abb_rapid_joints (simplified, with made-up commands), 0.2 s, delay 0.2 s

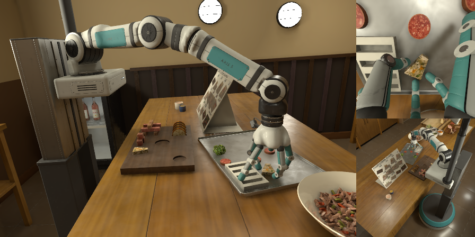R joints 29 79 42 0 58 14, 695 -346 23, 0 0 -100, 73 -68 0, 46, tips 0 -31 147, 113 -37 129, 19 25 147, -18 25 147, -113 -36 129. Torso joints 878. Base. Camera 425 -957 402, 0 95 -30, 100 -2 -7
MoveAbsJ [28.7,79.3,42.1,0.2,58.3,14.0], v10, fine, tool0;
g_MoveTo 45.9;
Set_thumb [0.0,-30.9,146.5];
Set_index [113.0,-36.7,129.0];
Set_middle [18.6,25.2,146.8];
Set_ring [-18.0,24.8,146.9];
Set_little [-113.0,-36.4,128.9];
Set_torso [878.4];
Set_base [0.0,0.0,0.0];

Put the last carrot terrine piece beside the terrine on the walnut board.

MoveAbsJ [28.7,79.4,41.9,0.2,58.2,14.1], v10, fine, tool0;
g_MoveTo 17.4;
Set_thumb [0.0,-20.2,146.6];
Set_index [112.4,-36.5,128.6];
Set_middle [11.3,15.6,147.1];
Set_ring [-11.9,16.3,147.1];
Set_little [-113.1,-36.4,128.9];
Set_base [-0.1,0.2,0.0];
